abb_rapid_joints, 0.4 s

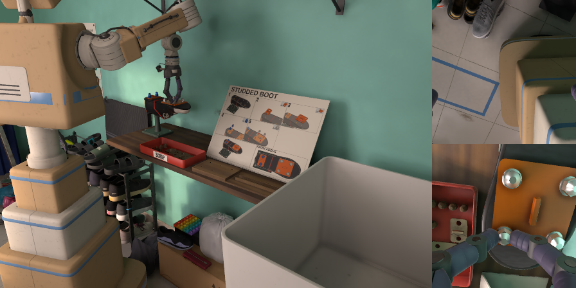R joints 120 40 -119 98 -77 20 166, 413 -325 943, 0 1 -100, 94 -35 0, 8, tips 0 -13 146, 0 12 146. L joints 3 17 -35 120 35 -115 94, 272 218 727, 0 0 -100, 0 -100 0, 126, tips 0 75 146, 0 -74 147. Torso joints 462. Base. Camera -911 -860 1269, 91 24 -35, 25 -97 0
T_ROB_R: MoveAbsJ [120.5,39.7,-118.9,98.4,-76.7,19.9,166.3], vmax, fine, tool0;
T_ROB_R: g_MoveTo 8.5;
T_ROB_R: Set_thumb [0.0,-12.7,145.7];
T_ROB_R: Set_index [0.0,12.4,145.9];
T_ROB_L: MoveAbsJ [2.7,16.5,-35.5,119.5,35.2,-114.6,93.8], vmax, fine, tool0;
T_ROB_L: g_MoveTo 126.1;
T_ROB_L: Set_thumb [0.0,74.6,146.0];
T_ROB_L: Set_index [0.0,-74.1,146.5];
Set_torso [462.1];
Set_base [0.0,0.0,0.0];

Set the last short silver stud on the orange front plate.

T_ROB_R: MoveAbsJ [122.5,38.6,-122.5,98.8,-74.1,21.1,139.7], vmax, fine, tool0;
T_ROB_R: g_MoveTo 15.0;
T_ROB_R: Set_thumb [0.0,-15.7,145.7];
T_ROB_R: Set_index [0.0,15.4,145.9];
T_ROB_L: MoveAbsJ [2.7,16.4,-35.4,119.4,35.2,-114.5,93.7], vmax, fine, tool0;
Set_base [-0.1,0.1,0.0];
